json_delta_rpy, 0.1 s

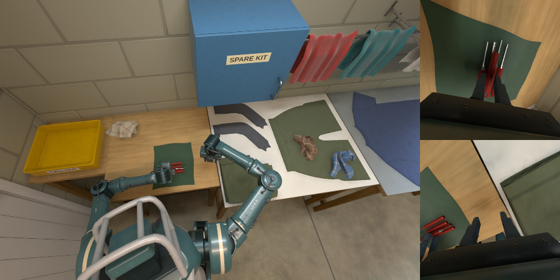R 465 -229 105, 1 1 -100, -23 -97 -1, 45. L 455 11 35, 48 1 -88, 88 0 48, 18. Base. Camera 51 -163 1080, 48 -7 -87, -10 -99 2

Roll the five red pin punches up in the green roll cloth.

{"left": {"grip": 0.25}}
